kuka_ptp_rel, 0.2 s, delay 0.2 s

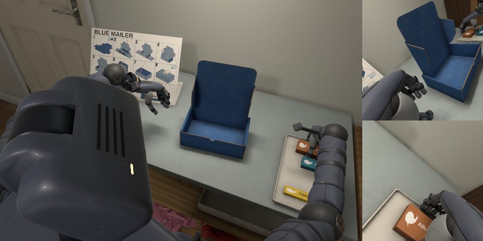R joints 59 29 -33 43 45 -53 -3, 757 -382 825, 7 1 -100, 100 0 7, 70, tips 16 4 125, 21 89 125, 4 89 125, -12 90 122, -28 91 109. L joints 57 48 -50 94 77 -59 11, 611 180 938, 0 -29 -96, -87 47 -14, 33, tips 15 -23 125, 20 -71 126, 4 -71 125, -13 -71 121, -28 -74 110. Torso joints 644. Base. Camera -59 -184 1601, 67 28 -69, 40 -92 1

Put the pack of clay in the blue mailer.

R: PTP_REL {A1 0.07, A2 -0.01, A3 0.06, A4 -0.25, A5 0.11, A6 0.08, A7 -0.24}
R: GRIP(67.2)
L: PTP_REL {A1 0.02, A2 -0.02, A3 -0.02, A4 0.04, A5 -0.06, A6 -0.02, A7 0.07}
